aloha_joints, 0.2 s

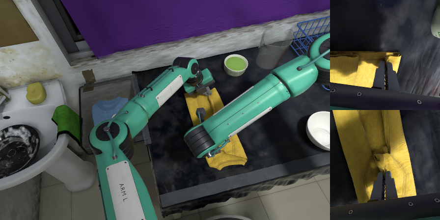R joints 97 2 -117 105 -99 94 104, 482 -14 791, 26 -47 -85, -7 -88 46, 3. L joints 79 11 -93 62 105 -60 -139, 703 -64 778, -2 -49 -87, -3 -87 49, 3. Torso joints 540. Base. Camera 205 209 1536, 52 -9 -85, -25 -97 -6
[1.379, 0.199, -1.615, 1.076, 1.829, -1.041, -2.426, 0.03, 1.688, 0.030, -2.035, 1.826, -1.735, 1.638, 1.811, 0.03, 0.540, 0.000, 0.000, 0.000]

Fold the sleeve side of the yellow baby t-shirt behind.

[1.379, 0.198, -1.614, 1.075, 1.830, -1.041, -2.426, 0.01, 1.687, 0.031, -2.037, 1.825, -1.736, 1.637, 1.810, 0.01, 0.540, 0.000, 0.000, 0.000]
